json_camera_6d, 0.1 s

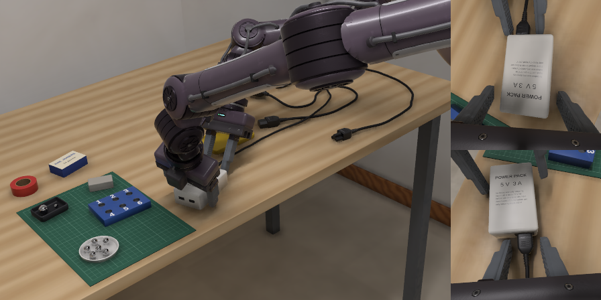R -23 35 1297, -24 97 -4, -86 -20 48, 38. L -63 77 1209, 6 54 84, 85 42 -33, 84. Camera 1475, -7 -87 -48
{"right": {"position": [-0.023, 0.035, 1.297], "rotation": [-0.452, -0.152, -0.879, -0.858, -0.196, 0.475], "gripper": 0.038}, "left": {"position": [-0.063, 0.077, 1.209], "rotation": [0.527, -0.733, 0.430, 0.848, 0.416, -0.329], "gripper": 0.084}}

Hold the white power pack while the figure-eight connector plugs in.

{"right": {"position": [-0.022, 0.035, 1.297], "rotation": [-0.453, -0.153, -0.878, -0.858, -0.195, 0.476], "gripper": 0.038}, "left": {"position": [-0.063, 0.076, 1.209], "rotation": [0.529, -0.734, 0.427, 0.847, 0.419, -0.328], "gripper": 0.084}}
